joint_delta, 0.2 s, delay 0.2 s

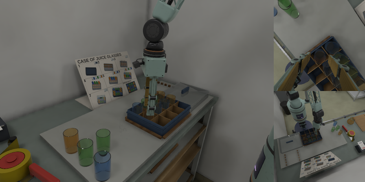R joints -16 30 126 -1 24 -28, 607 168 966, 0 0 -100, 71 -71 0, 76. Torso joints 151. Camera 202 780 1363, 57 -72 -40, -77 -64 5

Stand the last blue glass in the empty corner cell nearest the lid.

R428484476500542571500
